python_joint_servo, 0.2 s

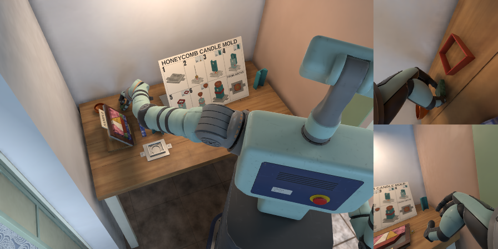R joints -26 13 -20 129 45 -30 34, 318 -81 153, 35 82 -45, 93 -25 27, 15, tips 14 20 91, 14 59 92, 5 37 62. L joints 20 57 -22 43 36 -55 52, 370 731 14, -33 31 -89, -71 -70 1, 9, tips 13 -24 104, 14 -55 105, 5 -37 58. Torso joints 388. Base. Camera -469 209 1077, 60 14 -79, 23 -97 0
right.servo_j([-0.460, 0.220, -0.351, 2.260, 0.792, -0.528, 0.591])
right.gripper.move(0.015)
right.move_thumb(0.014, 0.020, 0.091)
right.move_index(0.014, 0.059, 0.092)
right.move_middle(0.005, 0.037, 0.062)
left.servo_j([0.349, 0.994, -0.389, 0.751, 0.634, -0.962, 0.900])
left.gripper.move(0.009)
left.move_thumb(0.013, -0.024, 0.104)
left.move_index(0.014, -0.055, 0.105)
left.move_middle(0.005, -0.037, 0.058)
torso.move(0.388)
base.move(0.000, 0.000, 0.000)

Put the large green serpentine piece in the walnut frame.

right.gripper.move(0.016)
right.move_thumb(0.014, 0.019, 0.090)
right.move_index(0.014, 0.059, 0.091)
right.move_middle(0.005, 0.036, 0.062)
left.gripper.move(0.000)
left.move_thumb(0.014, -0.037, 0.100)
left.move_index(0.015, -0.043, 0.101)
left.move_middle(0.005, -0.037, 0.054)
